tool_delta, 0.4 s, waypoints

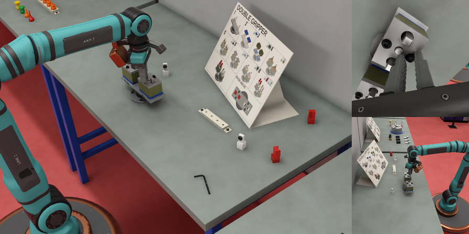R -196 996 1513, 0 100 0, -18 0 -98, 14. Base. Camera 1119, -5 62 79, 100 8 0

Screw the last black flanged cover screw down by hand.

R500500500500500534486 B500500500
